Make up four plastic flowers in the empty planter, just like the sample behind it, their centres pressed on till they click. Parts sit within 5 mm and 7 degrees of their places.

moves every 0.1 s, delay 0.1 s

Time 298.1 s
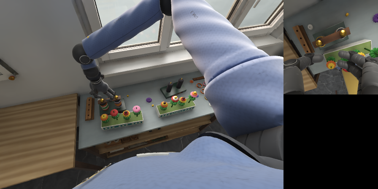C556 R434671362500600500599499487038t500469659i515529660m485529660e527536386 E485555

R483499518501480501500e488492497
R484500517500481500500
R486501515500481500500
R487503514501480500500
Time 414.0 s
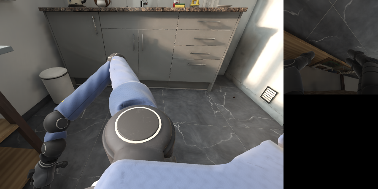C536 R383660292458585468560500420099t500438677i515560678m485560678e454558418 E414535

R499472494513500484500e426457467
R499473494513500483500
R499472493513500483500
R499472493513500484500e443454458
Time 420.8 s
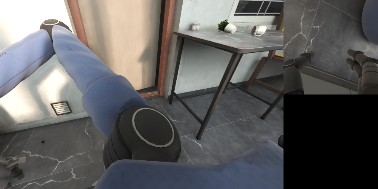C536 R383638289500600500560500420100t500438677i515560678m485560678e410520388 E414535

B562503415
B563503414
B562503415
B561503418
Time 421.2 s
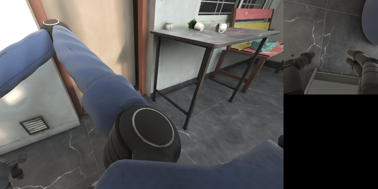C536 R383638289500600500560500420100t500438677i515560678m485560678e409520385 E414535

B558503421
B554503426
B551503430
B547503436
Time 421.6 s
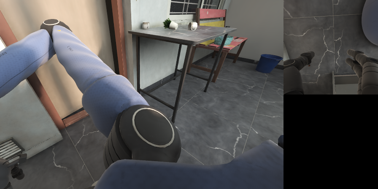C536 R383638289500600500560500420100t500438677i515560678m485560678e411520388 E414535

B542503444
B535503452
B530503459
B524502467
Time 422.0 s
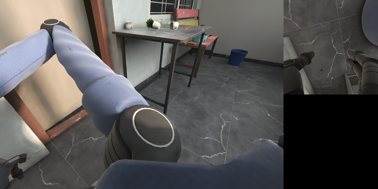C536 R384638289500600500560500420100t500438677i515560678m485560678e411520388 E414535

B516502477
B510501486
hold
hold
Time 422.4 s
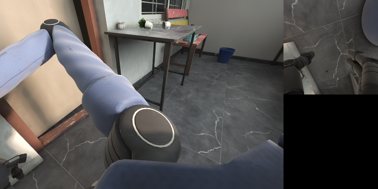C536 R384638289500600500560500420100t500438677i515560678m485560678e411520388 E414535

hold
hold
hold
E509501
E530503
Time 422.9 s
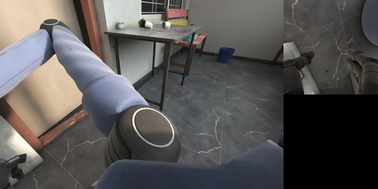C536 R383638289500600500560500420100t500438677i515560678m485560678e410520388 E414535

E559506
E590510
E619513
E642515
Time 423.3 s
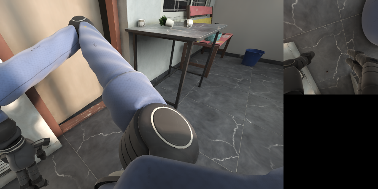C537 R402637316500600500538500408100t500438677i515560678m485560678e453519405 E429536

E658516
E667517
E668518
E661517
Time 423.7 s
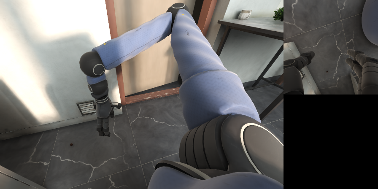C541 R476636356500600500474500403100t500438677i515560678m485560678e571517396 E466540

E646515
E623513
E594510
E561507
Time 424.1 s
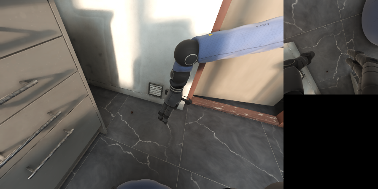C545 R553634346500600500424500435100t500438677i515560678m485560678e654516325 E501544

hold
hold
hold
hold
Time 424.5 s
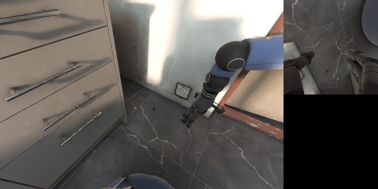C546 R571634337500600500415500448100t500438677i515560678m485560678e667516300 E510545

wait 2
R499499501t500503500i500499500m500499500
R494504509t500511500i500491500m500491500e493495508
R489509519t500513500i500488500m500488500e484489517
R483515530t500509500i500488500m500488500e476495528
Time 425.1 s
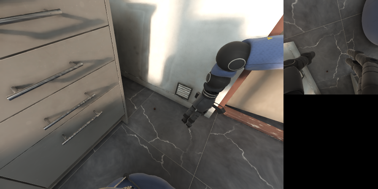C546 R570635339500600500415500448089t500445677i515556678m485556678e663513304 E510545

R479519537t500505500i500488493m500488492e474506534
R476522542t500508491i500488487m500488486e473513536
R475522544t500511485i500488483m500488483e471515536
R476522543t500512483i500489488m500489489e472517533
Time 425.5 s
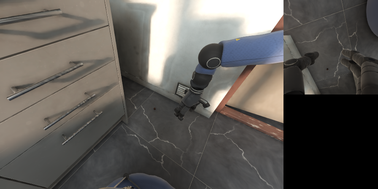C546 R561644355500600499415500448060t500456672i515539669m485538668e651516319 E510545

R476522544t500510489i500491494m500491495e471517532
R476523545i500497499m500497499e469517531
R475523545t500504499i500497500m500497500
R475523544t500503500i500498500
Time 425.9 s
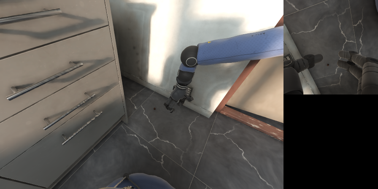C546 R552654373500600499414500448039t500468658i515530660m485529660e637522333 E510545

R476522544t500498504i500495498m500494498e473528525
R476522544t500502500i500499500m500499500
R476522543
R475523544
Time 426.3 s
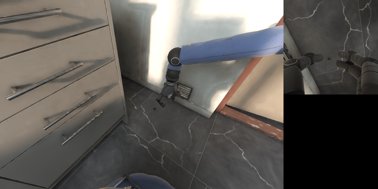C546 R542664392500600499415500448035t500469660i515527659m485526659e624532343 E510545

R476525543
R477528541
R479531539e463525518
R481536535e464529516
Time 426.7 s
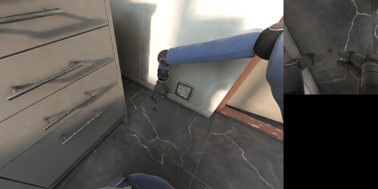C546 R532676409500600499415500448034t500471658i515527660m485527660e608542352 E510545

R485538528e470530513
R491539516e479531508
R496535508
R499530502
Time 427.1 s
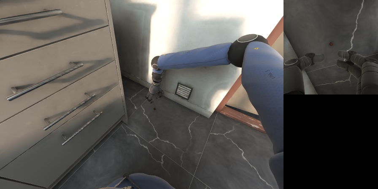C546 R527691419500600499415500448034t500471658i515527660m485527660e597553356 E510545

R501521500
R501512500
hold
hold
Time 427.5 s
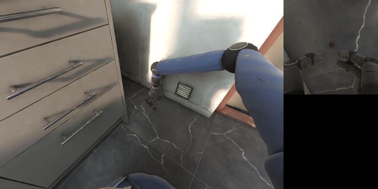C546 R527699419500600500415500448034t500471658i515527660m485527660e597557356 E510545

hold
hold
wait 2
R500501499500503500500i500499500m500499500
R501502497500507500500t500506498i500495498m500495498
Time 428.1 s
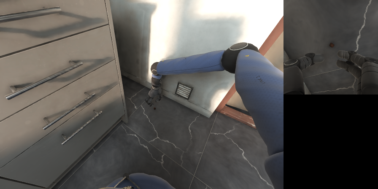C546 R527699419500600500414500448034t500471658i515527660m485527660e597558356 E510545

R502503497500508500500t500501500i500499500m500499500
R502502497500508500500t500506498i500495498m500494498
R501503497500509500500t500500501i500500501m500500501
R501503497500509500500t500503499i500497499m500497499
